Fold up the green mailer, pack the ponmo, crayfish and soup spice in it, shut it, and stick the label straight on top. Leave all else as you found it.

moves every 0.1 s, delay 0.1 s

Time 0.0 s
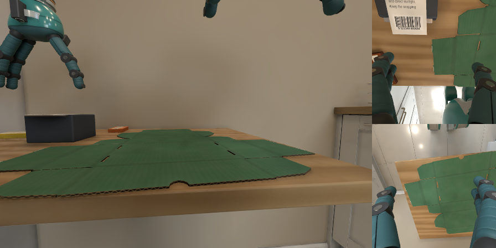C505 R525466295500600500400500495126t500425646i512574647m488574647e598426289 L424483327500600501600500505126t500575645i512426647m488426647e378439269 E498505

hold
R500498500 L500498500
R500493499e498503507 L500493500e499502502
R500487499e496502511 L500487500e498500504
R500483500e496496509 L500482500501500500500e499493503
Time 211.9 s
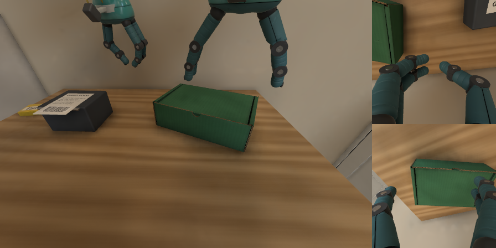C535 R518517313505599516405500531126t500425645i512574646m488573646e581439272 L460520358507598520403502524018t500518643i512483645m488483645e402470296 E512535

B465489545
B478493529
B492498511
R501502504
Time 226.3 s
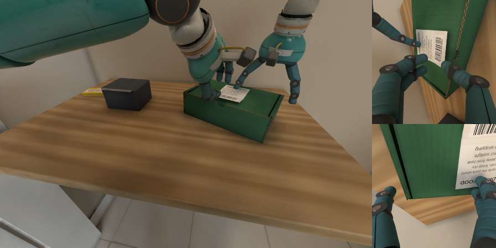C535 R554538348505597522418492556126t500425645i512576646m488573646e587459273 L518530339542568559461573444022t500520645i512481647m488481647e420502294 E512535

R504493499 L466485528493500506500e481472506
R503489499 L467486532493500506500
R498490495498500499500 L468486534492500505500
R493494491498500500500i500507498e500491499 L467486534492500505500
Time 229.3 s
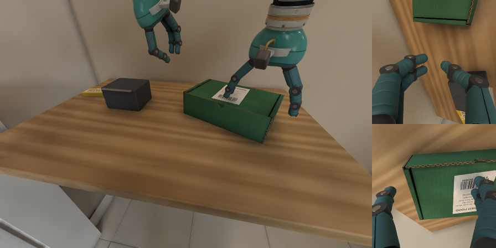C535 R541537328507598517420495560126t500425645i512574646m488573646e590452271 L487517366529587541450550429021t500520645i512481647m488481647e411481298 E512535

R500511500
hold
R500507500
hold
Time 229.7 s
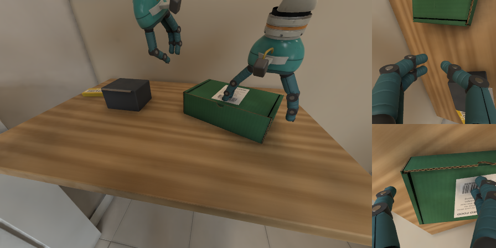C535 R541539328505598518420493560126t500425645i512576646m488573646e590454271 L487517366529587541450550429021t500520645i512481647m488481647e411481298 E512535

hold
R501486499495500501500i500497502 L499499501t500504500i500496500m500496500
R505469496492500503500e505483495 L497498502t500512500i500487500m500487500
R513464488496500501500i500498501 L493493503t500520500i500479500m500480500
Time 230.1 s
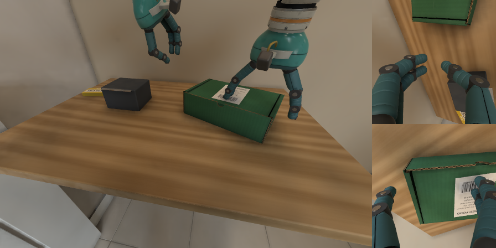C535 R542535327502599514420493560126t500425645i512574647m488573646e591453271 L486517366529587541450550429025t500522645i512480647m488479647e411481298 E512535

R521472476500500499500i500500499 L490491504t500524500i500475500m500475500
R526478470502500499500i500501499 L488490505t500518500
R528480469503500499500 L486489506
R529481469504500499500i500501500 L485489507
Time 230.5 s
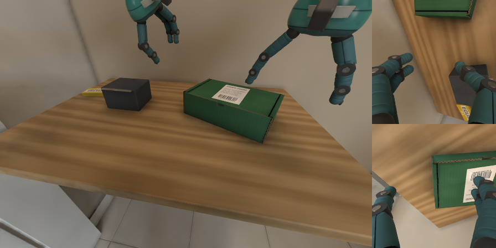C535 R551523317502599515420493560126t500425645i512573646m488573646e601443262 L482513368529587541450550429074t500546646i512455647m488455647e409479298 E512535

R526482471503500499500 L487490506
R516489482 L492493503
R505497494500500500500
hold
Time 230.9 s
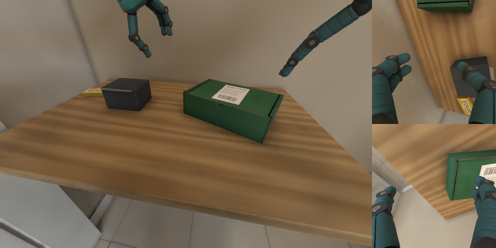C535 R560517307503598519420491559126t500425645i512574646m488573646e613438249 L477509370529587541450550429078t500548646i512453647m488453647e406476297 E512535

L500501501
hold
hold
hold
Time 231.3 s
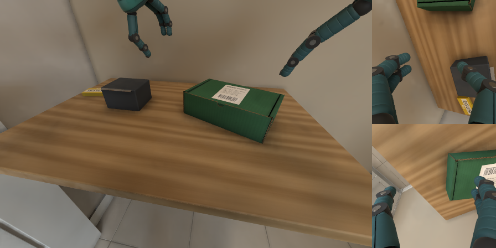C535 R560517308503598519420491559126t500425645i512574646m488573646e613438249 L477509370529587541450550429078t500548646i512453647m488453647e407476297 E512535

L500499500
hold
hold
hold
L500501500
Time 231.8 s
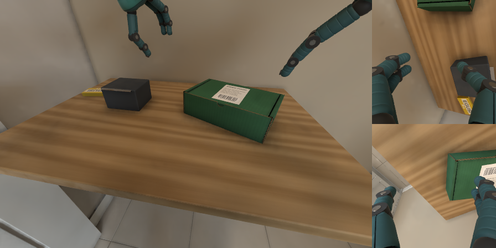C535 R560517308503598519420491559126t500425645i512574646m488573646e613438249 L477509370529587541450550429079t500548646i512453647m488453647e407476297 E512535

hold
hold
hold
hold
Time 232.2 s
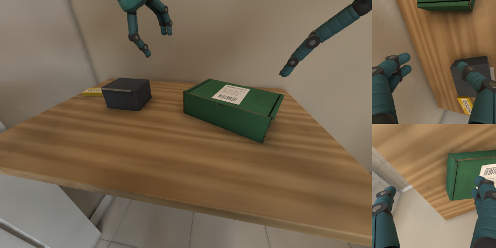C535 R560517308503598519420491559126t500425645i512574646m488573646e613438249 L477509370529587541450550429079t500548646i512453647m488453647e407476297 E512535

hold
hold
hold
hold
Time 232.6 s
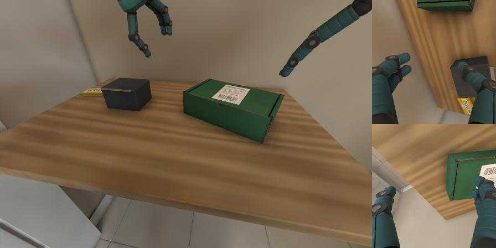C535 R560517308503598519420491559126t500425645i512574646m488573646e613438249 L477509370529587541450550429079t500548646i512453647m488453647e407476297 E512535

done
